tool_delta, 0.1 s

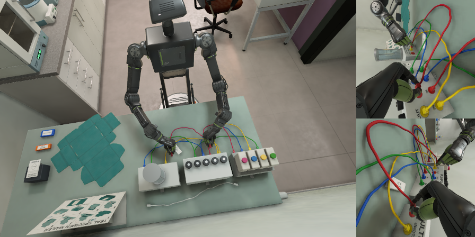R -126 1106 259, 8 73 -68, 99 0 11, 0, tips 15 36 124, 17 58 126, 6 45 62, -10 43 56, -22 42 51. L 129 1052 291, 13 72 -68, 99 -2 16, 1, tips 16 -36 124, 16 -59 126, 6 -45 62, -10 -43 56, -22 -42 51. Base. Camera 1175, -7 91 42, 100 7 0

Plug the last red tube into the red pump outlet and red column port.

R495500524498499498501t504526489i504474488m500500500r500500500l501500501 L496499522501500501499t502487496i502514495m500500500r500500500l501500500 B500500500
